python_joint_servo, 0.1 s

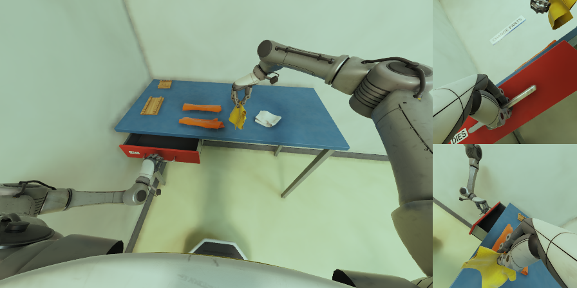R joints 86 38 -76 69 122 -61 -50, 734 -37 325, 0 2 -100, -1 100 2, 0, tips 17 41 135, 25 54 136, 6 54 136, -12 52 131. L joints 22 61 -84 83 -76 -66 156, 556 379 39, 78 -1 -62, -62 -1 -78, 0, tips 18 -47 132, 25 -56 135, 7 -53 132, -11 -57 130. Torso joints 793. Base. Head 6 50. Camera 135 11 738, 63 7 -77, 11 -99 0
right.servo_j([1.510, 0.659, -1.320, 1.211, 2.124, -1.064, -0.870])
right.gripper.move(0.000)
right.move_thumb(0.017, 0.041, 0.135)
right.move_index(0.025, 0.054, 0.136)
right.move_middle(0.006, 0.054, 0.136)
right.move_ring(-0.012, 0.052, 0.131)
left.servo_j([0.384, 1.071, -1.475, 1.441, -1.324, -1.157, 2.719])
left.gripper.move(0.000)
left.move_thumb(0.018, -0.047, 0.132)
left.move_index(0.025, -0.056, 0.135)
left.move_middle(0.007, -0.053, 0.132)
left.move_ring(-0.011, -0.057, 0.130)
torso.move(0.793)
base.move(0.000, 0.000, 0.000)
head.move(0.106, 0.874)

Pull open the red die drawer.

right.servo_j([1.510, 0.662, -1.321, 1.216, 2.124, -1.062, -0.868])
right.move_thumb(0.019, 0.061, 0.128)
right.move_index(0.023, 0.043, 0.131)
right.move_middle(0.006, 0.047, 0.133)
right.move_ring(-0.012, 0.051, 0.131)
left.servo_j([0.364, 1.093, -1.500, 1.486, -1.329, -1.203, 2.706])
left.move_thumb(0.022, -0.085, 0.109)
left.move_index(0.018, -0.029, 0.121)
left.move_middle(0.006, -0.046, 0.129)
left.move_ring(-0.011, -0.054, 0.128)
head.move(0.107, 0.874)
